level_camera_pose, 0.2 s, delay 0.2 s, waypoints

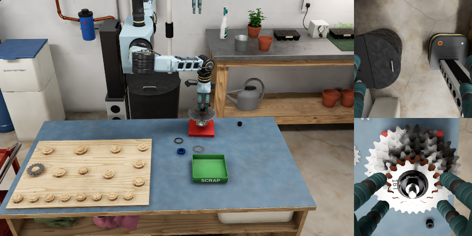R 129 871 1374, 0 100 0, 5 0 100, 58, tips 19 -37 131, 19 37 131, -19 37 131, -19 -37 131. L 128 633 2160, 0 100 0, 0 0 -100, 112, tips 19 66 131, 19 -66 131, -19 -66 131, -19 66 131. Base. Camera 1031, 0 57 82, 100 0 0
R532718594500600500505500600058t500500500i500500500m500500500r500500500 L532658790500600500500500400112t500500500i500500500m500500500r500500500 B500500500

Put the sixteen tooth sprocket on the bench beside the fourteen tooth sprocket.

R532722594500600500507500600042t500508500i500492500m500492500r500508500 B500500501
